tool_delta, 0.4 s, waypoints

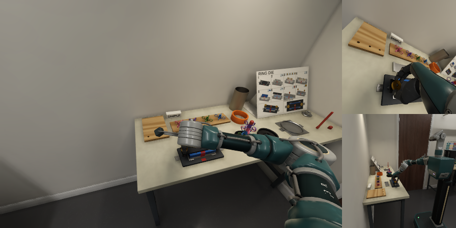R 60 477 362, 0 100 -2, 18 2 98, 23, tips 14 27 124, 25 65 126, 6 65 124, -10 42 56, -22 42 51. Base. Head -11 38. Camera 552, 0 62 79, 100 0 0

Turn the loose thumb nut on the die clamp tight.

R501500500499500464506t501496500i500504500m500503500r500500501l500499501 B500500500 E501500
